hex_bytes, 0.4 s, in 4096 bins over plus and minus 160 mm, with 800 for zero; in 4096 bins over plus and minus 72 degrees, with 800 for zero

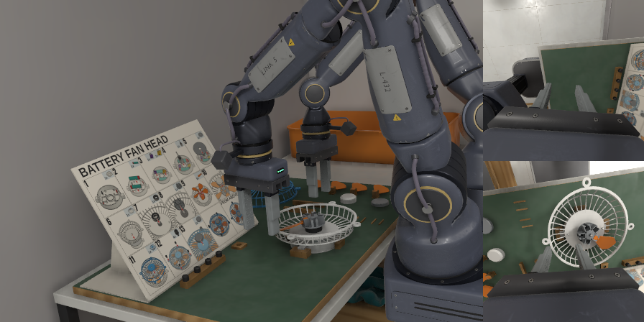R 130 467 1355, -3 100 -9, -59 -9 -80, 47. L -10 406 1020, 0 100 0, -75 0 67, 47. Base. Camera 590, -3 27 96, 99 11 0

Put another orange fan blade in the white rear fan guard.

8192CC83E81A775C3A9237FB8027FF80080080092A800800800
